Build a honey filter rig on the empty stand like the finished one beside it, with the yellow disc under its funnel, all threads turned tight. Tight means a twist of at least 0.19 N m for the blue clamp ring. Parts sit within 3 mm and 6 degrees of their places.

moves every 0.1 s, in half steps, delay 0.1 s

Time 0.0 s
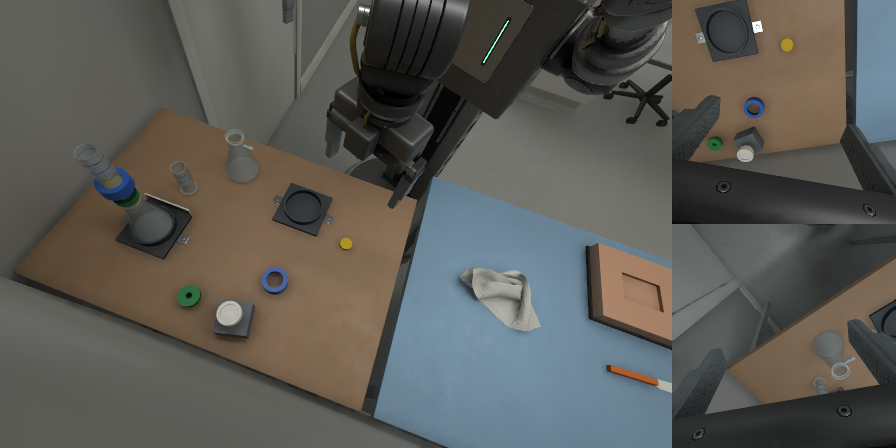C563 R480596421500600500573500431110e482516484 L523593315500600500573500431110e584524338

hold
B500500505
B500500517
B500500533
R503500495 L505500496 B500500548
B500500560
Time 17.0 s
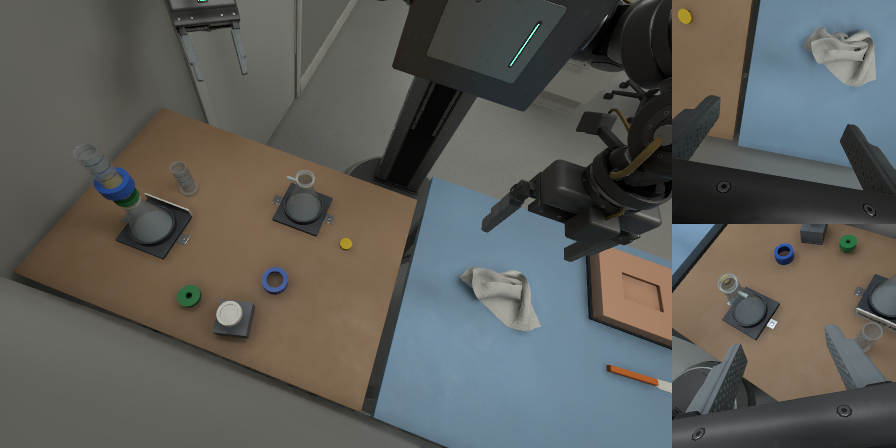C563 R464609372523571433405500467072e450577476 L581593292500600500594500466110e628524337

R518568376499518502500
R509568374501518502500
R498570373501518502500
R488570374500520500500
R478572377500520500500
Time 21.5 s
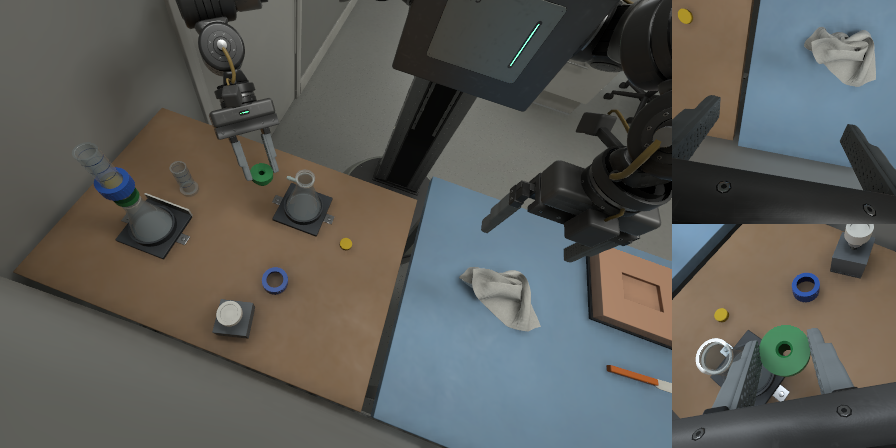C563 R484627341532571437411499454042e448600438 L581593292500600500594500466110e628524337

R560484582501474498500
R542510557501482498500
R524526531499488498500
R510524512
R501512504500498500500
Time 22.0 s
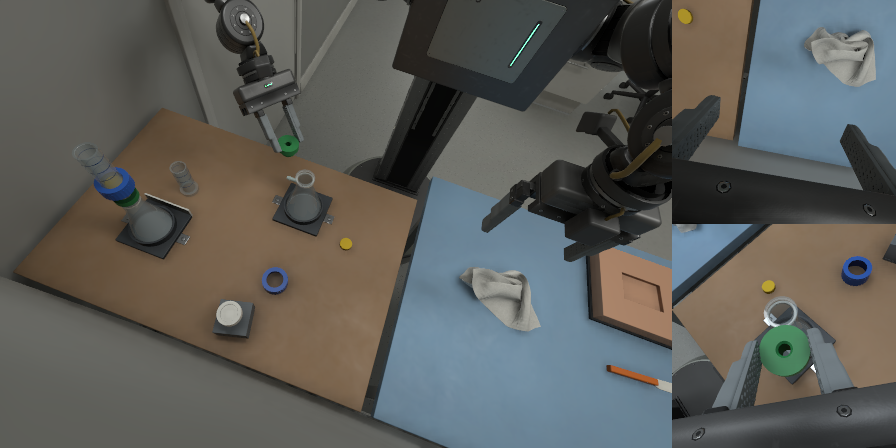C563 R495627356542570443420500440042e447596451 L581593292500600500594500466110e628524337

hold
hold
R514500483
R527502465
R538504451
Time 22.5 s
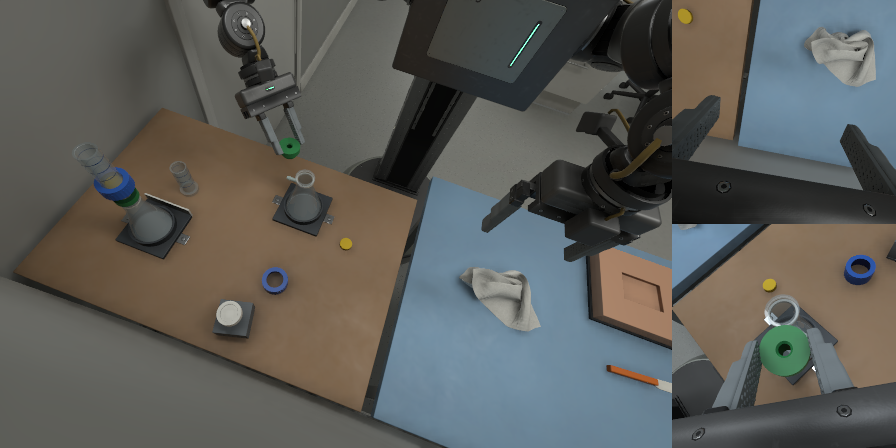C563 R496627354542571443420500440042e447596450 L581593292500600500594500466110e628524337

R539506449
R535508454
R525510465
R514512483
R507510494
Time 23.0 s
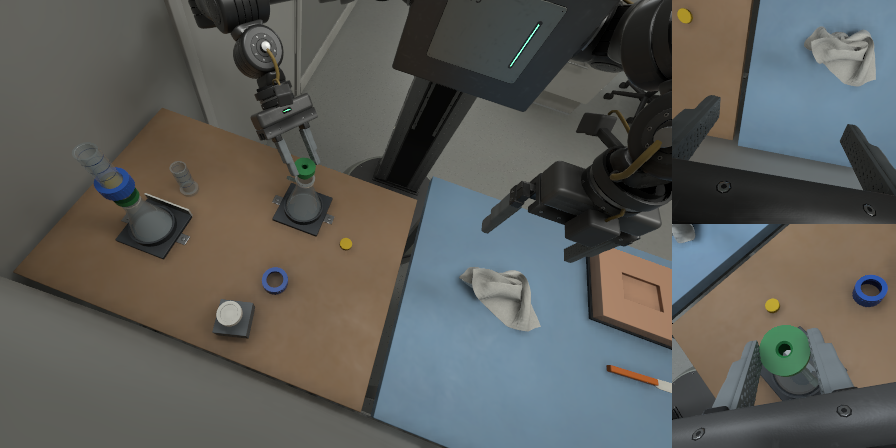C563 R504630344542571443420500440042e449603433 L581593292500600500594500466110e628524337

R502510499
R500508500
R500508500
hold
hold
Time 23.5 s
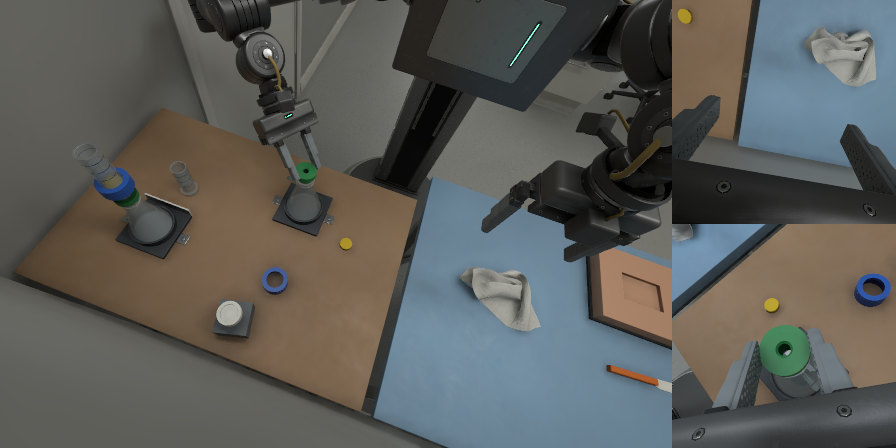C563 R504632344542571443420500440042e449604433 L581593292500600500594500466110e628524337

hold
R501510502 L506510505502514499460
R501520502 L510520507502532499460
R500518500 L520534511504552499460
R500508500500500500530 L525540514503564497467
L528546517503574497500
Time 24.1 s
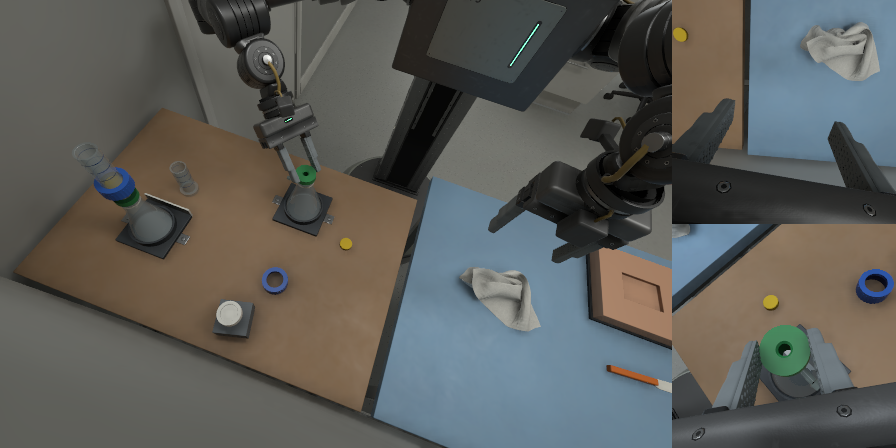C563 R504634344542571443420500440042e450605434 L583596293501600501587500450079e631524336

L526546517503576497500
L526546517503576495500
L525546515503574495500e520512484
L527548515503574495500e522516481
R499496502 L529548514503574495500e523520479
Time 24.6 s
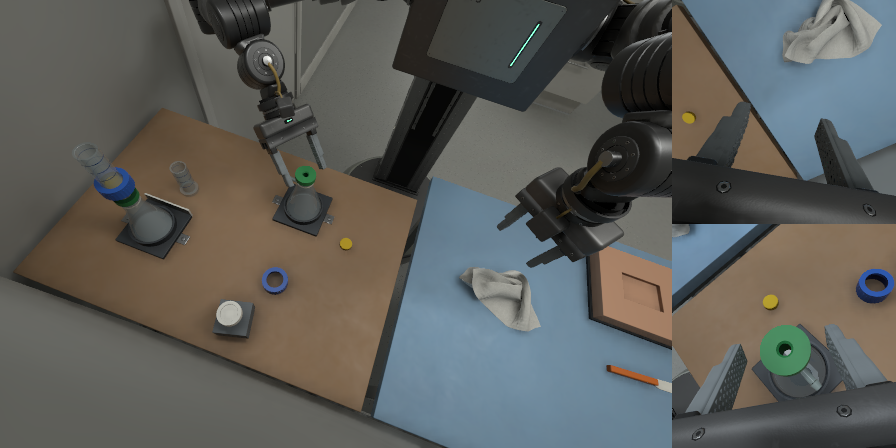C563 R504635344542571443420500440072e450605435 L589607297505600502540500409060e637524333

R491480513 L529548514500576494500e522516481
R481462527 L527546515498576494500e520512484
R477450530 L525546515498576494500e522516481
R481450520500502500500 L525546514498574494500e520516484
R480464487502508501500e496466487 L520546513498576494500e514512490
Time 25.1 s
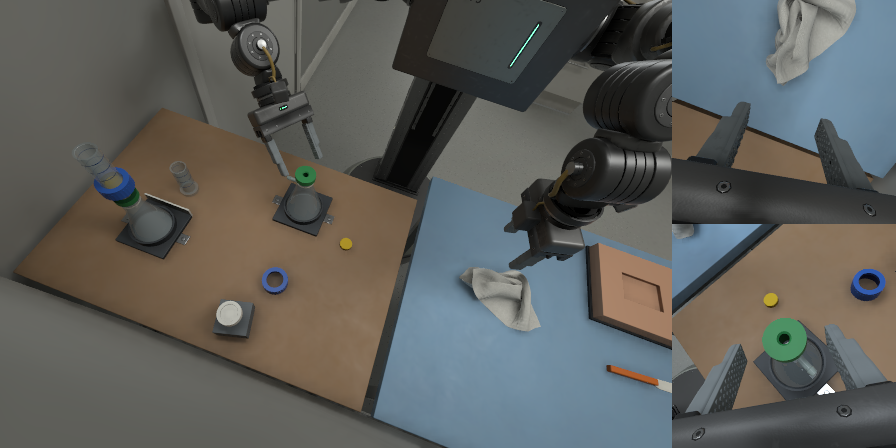C563 R501629348542571443420500441072e448601438 L596619300510599497479499402060e643528328

R475484449505516503500e500466456 L514544511498574494500e507512490
R461506411510526505500e507468425 L498540513496574493500e495518489
R452518387512532507500e515470402 L479536514493574492500
R447526376512536507500e521468396 L456530513490574493500
R444526373512538507500e530472391 L437524514487574491500
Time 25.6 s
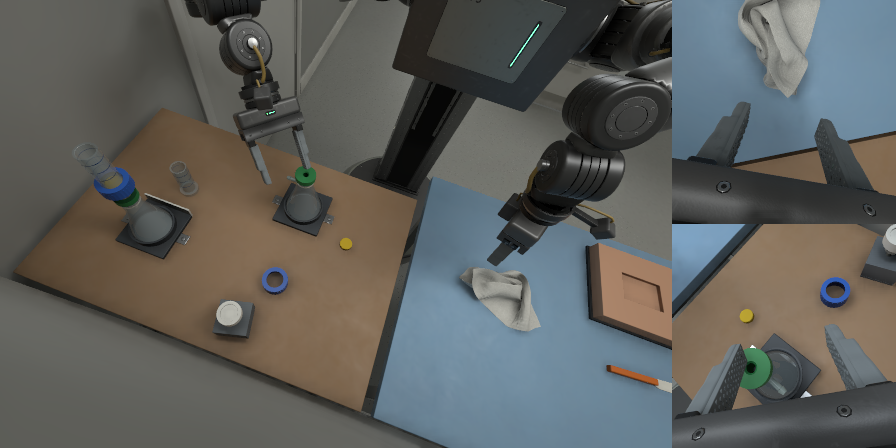C563 R492626331529576442410501456072e450592422 L596630304511598486421500438060e641532326

R442526373512540505500 L417520516483574492500
R444528375514540504500 L403516518482574495500
R446530374514540504500e559468382 L396514516480572497500
R447528376514538504500 L394514516481572499500
R449528382511536503500 L393514519480572502500
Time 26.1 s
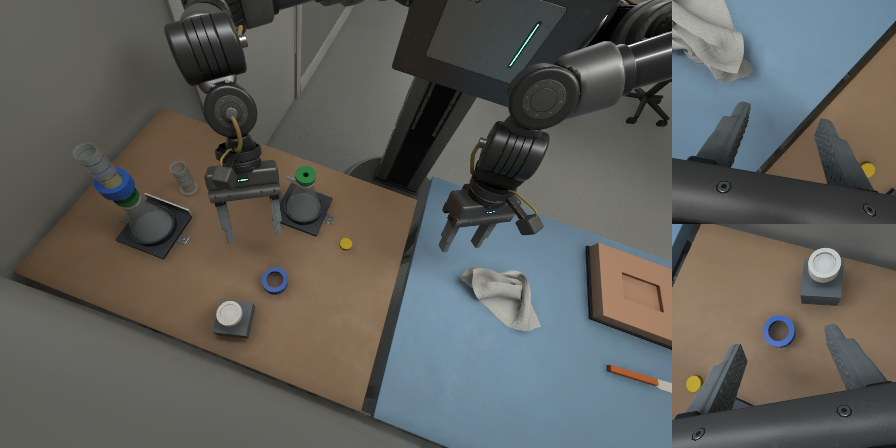C563 R479633301509583445401501486072e462585394 L575635307502595468400500496060e623533333

R457534396511532503500 L391514520480574504500e457524509
R468540428507524502500 L397518520479572508500e476542488
R481538458503514503500 L406526521482572509500e492552473
R491530484 L418536526483572513500e502552470
R498514494500502500500 L427544528484574515500e507550469
